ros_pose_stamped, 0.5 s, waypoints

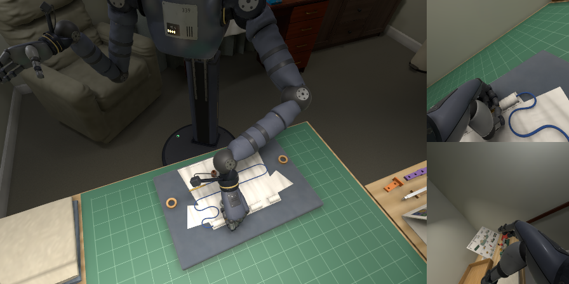R 510 -336 402, 89 41 -19, 43 -89 12, 96, tips 15 -12 123, 21 106 124, 4 106 125, -13 107 122, -28 104 102. L 616 296 17, 6 -8 -99, -78 -62 0, 0, tips 18 -36 106, 19 -53 108, 6 -44 73, -10 -40 65, -21 -39 59. Base. Camera 906 328 817, -59 -16 -79, -26 97 0
right_pose: {position: {x: 0.5104, y: -0.3363, z: 0.4017}, orientation: {x: -0.741, y: -0.210, z: -0.630, w: 0.095}}
right_gripper: {position: 0.0960}
right_thumb: {thumb_x: 0.0149, thumb_y: -0.0120, thumb_z: 0.1231}
right_index: {index_x: 0.0211, index_y: 0.1056, index_z: 0.1242}
right_middle: {middle_x: 0.0039, middle_y: 0.1063, middle_z: 0.1253}
right_ring: {ring_x: -0.0125, ring_y: 0.1067, ring_z: 0.1216}
right_little: {little_x: -0.0282, little_y: 0.1044, little_z: 0.1022}
left_pose: {position: {x: 0.6155, y: 0.2964, z: 0.0169}, orientation: {x: 0.900, y: -0.434, z: 0.046, w: 0.023}}
left_gripper: {position: 0.0000}
left_thumb: {thumb_x: 0.0177, thumb_y: -0.0364, thumb_z: 0.1059}
left_index: {index_x: 0.0191, index_y: -0.0525, index_z: 0.1078}
left_middle: {middle_x: 0.0065, middle_y: -0.0435, middle_z: 0.0729}
left_ring: {ring_x: -0.0098, ring_y: -0.0402, ring_z: 0.0651}
left_little: {little_x: -0.0214, little_y: -0.0393, little_z: 0.0589}
base: {forward: 0.0000, left: 0.0000, turn_left: 0.000}

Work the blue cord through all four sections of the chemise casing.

right_pose: {position: {x: 0.5107, y: -0.3364, z: 0.4016}, orientation: {x: -0.742, y: -0.210, z: -0.630, w: 0.095}}
left_pose: {position: {x: 0.6065, y: 0.3068, z: 0.0174}, orientation: {x: 0.900, y: -0.434, z: 0.046, w: 0.023}}
left_thumb: {thumb_x: 0.0180, thumb_y: -0.0436, thumb_z: 0.1027}
left_index: {index_x: 0.0206, index_y: -0.0443, index_z: 0.1037}
left_middle: {middle_x: 0.0065, middle_y: -0.0436, middle_z: 0.0671}
left_ring: {ring_x: -0.0101, ring_y: -0.0401, ring_z: 0.0595}
left_little: {little_x: -0.0202, little_y: -0.0398, little_z: 0.0547}
